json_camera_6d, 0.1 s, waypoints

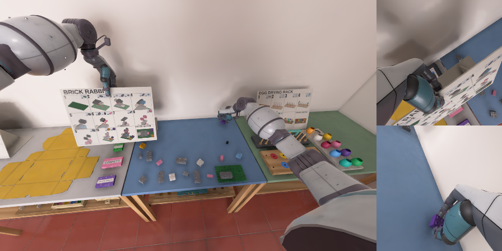R 279 -37 1013, 12 62 78, -75 -45 48, 12, tips 21 36 153, 23 81 154, 9 55 79. L -397 -163 649, 5 99 12, 7 12 -99, 0, tips 21 -49 152, 30 -67 153, 5 -65 154. Base. Camera 712, 0 -73 -69
{"right": {"position": [0.279, -0.037, 1.013], "rotation": [-0.648, 0.641, -0.411, -0.752, -0.455, 0.477], "gripper": 0.012, "thumb": [0.021, 0.036, 0.153], "index": [0.023, 0.081, 0.154], "middle": [0.009, 0.055, 0.079]}, "left": {"position": [-0.397, -0.163, 0.649], "rotation": [0.996, -0.062, 0.062, 0.069, 0.119, -0.990], "gripper": 0.000, "thumb": [0.021, -0.049, 0.152], "index": [0.030, -0.067, 0.153], "middle": [0.005, -0.065, 0.154]}, "base": [0.000, 0.000, 0.000]}

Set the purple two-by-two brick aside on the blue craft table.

{"right": {"position": [0.278, -0.037, 1.010], "rotation": [-0.648, 0.642, -0.410, -0.752, -0.454, 0.477], "gripper": 0.000, "thumb": [0.024, 0.061, 0.145], "index": [0.027, 0.056, 0.146], "middle": [0.009, 0.055, 0.079]}, "left": {"position": [-0.397, -0.163, 0.648], "rotation": [0.996, -0.068, 0.057, 0.065, 0.117, -0.991], "gripper": 0.000, "thumb": [0.020, -0.074, 0.141], "index": [0.030, -0.052, 0.147], "middle": [0.007, -0.052, 0.147]}, "base": [0.000, 0.000, 0.000]}
